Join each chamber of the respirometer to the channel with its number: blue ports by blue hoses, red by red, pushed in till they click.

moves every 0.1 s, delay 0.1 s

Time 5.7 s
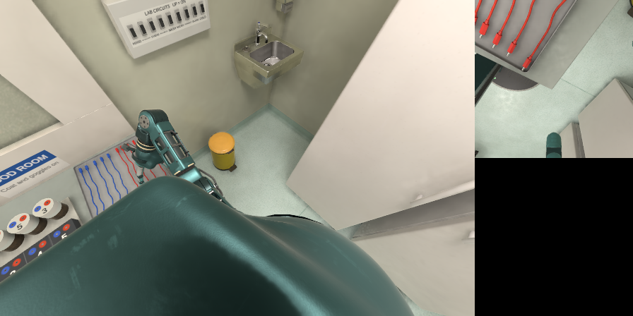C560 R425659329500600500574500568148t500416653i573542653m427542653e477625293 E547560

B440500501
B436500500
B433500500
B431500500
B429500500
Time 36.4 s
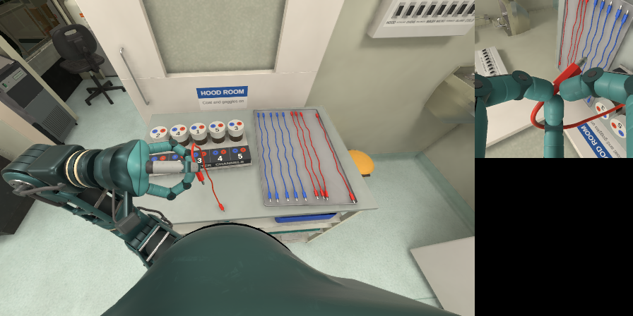C554 R479579299582547532444571543006t500490637i513507634m492505637e445623276 E492554

R509541530503494503500
R516540535502493503500
R518539535502493504500
R518538534503493504500
R517537534503492504500
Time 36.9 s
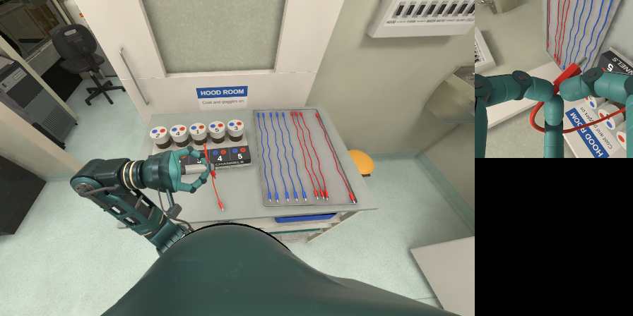C554 R484601315576548543436566539006t500490637i513507634m492505637e460636273 E492554

R517537536502492504500
R518534539502493505500
R518532541503493505500
R517528543503493505500
R517525545503493505500
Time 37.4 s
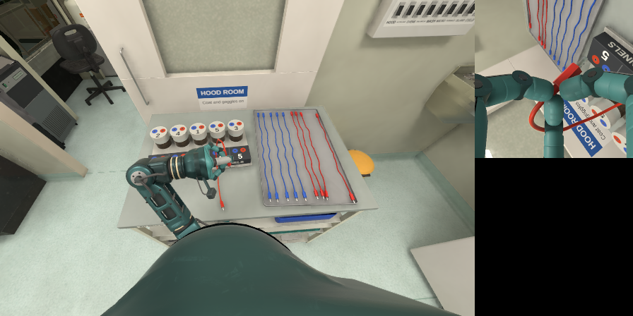C554 R495621338565552556425558533006t500490637i513507634m492505637e476643272 E492554

R517523547504492505500
R517522548504492505500
R516523547504492505500
R515526546504492506500
R514530544503492506500
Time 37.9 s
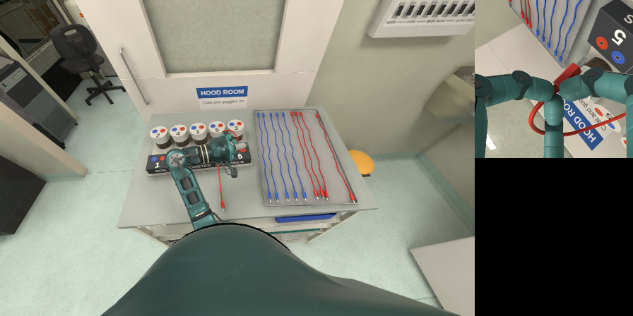C554 R503633361553553566417549527006t500490637i513507634m492505637e482643276 E492554

R511534541503492506500
R508533534503492506500
R506526525503494505500
R503517515502496503500
hold
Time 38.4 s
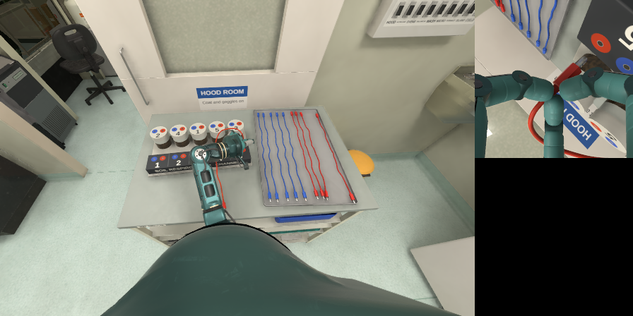C554 R508649379539554574410539519006t500490637i513507634m492505637e488643279 E492554

hold
hold
R500500501
R500501501
R501504501501501501500
R501508501502501502500
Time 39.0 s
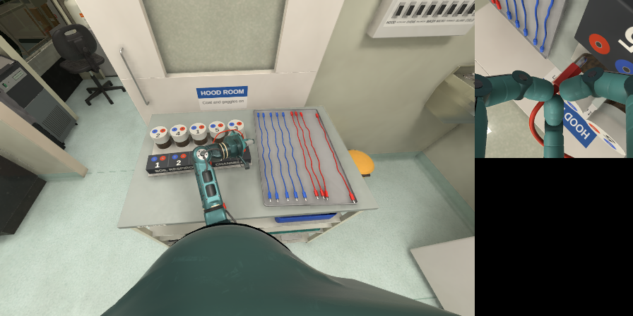C554 R508650380539554575410538519006t500490637i513507634m492505637e488643279 E492554

R501510501502502502500
R500510502
R500508502501501501500
R500506501
R500505499
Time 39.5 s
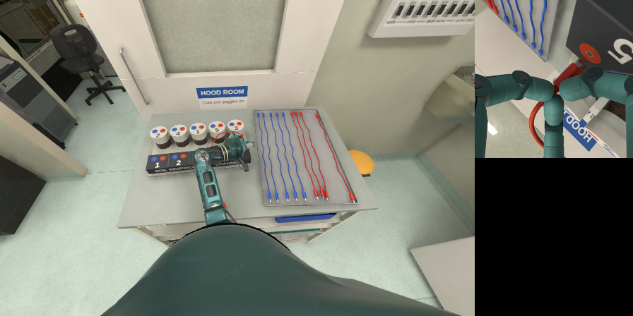C554 R508654381539553575409535522006t500490637i513507634m492505637e488643279 E492554

R500504499
R500505500
R500506500499500500500
R500506500498500501500
R500508500496500502500
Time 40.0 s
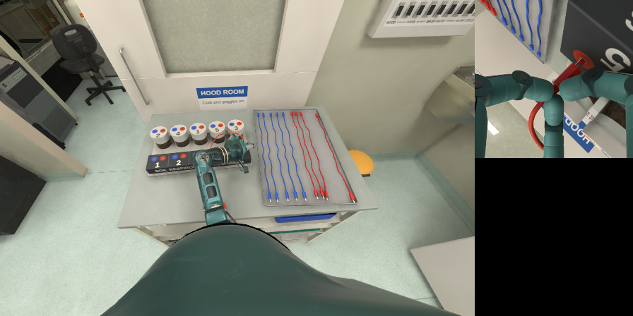C554 R508656381539553575409535522006t500490637i513507634m492505637e488643279 E492554

R501510500493500503500t500506497i499499499m507496495
R501511500490500504500i498499499m508495495
R501511501489500505500t500507496i497499498m509495494
R501514500489500505500m509495493
R501516500489500505500t500508495i498499498m510494492
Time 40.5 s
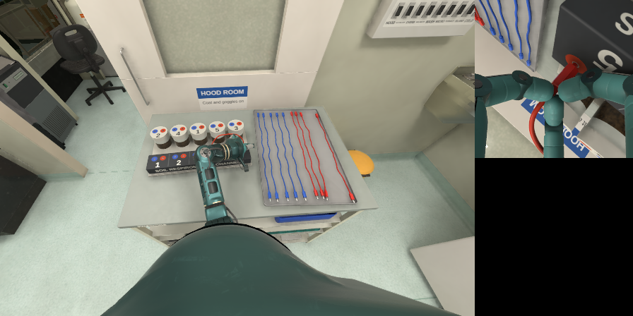C554 R508658381535564568407531518005t500490637i511506633m491505637e488641284 E492554

R501518500489500505500i498499499
R501520500491500504500t500509495i498499499m512493493
R501521499
R501520499495500501500
R500519498
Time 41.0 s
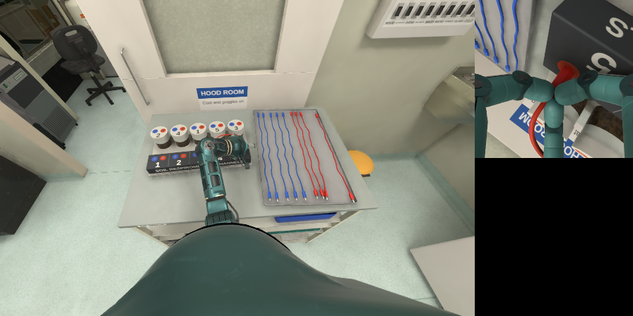C554 R508660382531572562405528515004t500491636i509505631m490506636e489639287 E492554

hold
R500518497i499499499m513492492
R500514497
R500511497
R500510497
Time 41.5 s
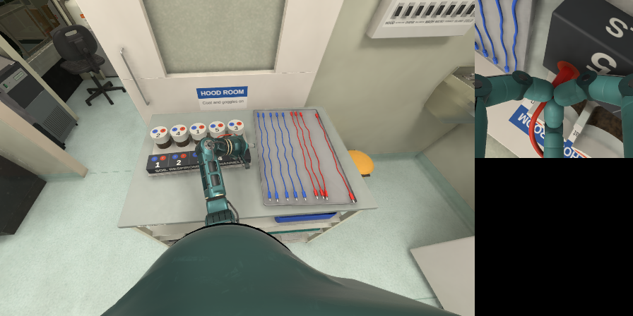C554 R508660381531573561405528515004t500491636i508505631m490506636e488639287 E492554

hold
R500511497498500500500
hold
R500509498
R500505499499500500500t500503496i502501502m508496495
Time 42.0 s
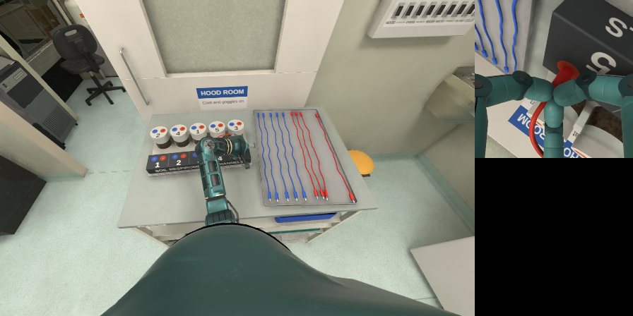C554 R508660381531573561405528515004t500491637i508505631m490506636e489639287 E492554

R500501499t500495498i507504504m499501498
R500500499500500500500t500489500i509505505m493504500
R499497497t500489501m492505501
R497486492t500493501m492504501
R493475486t500498500i502501501m495503501
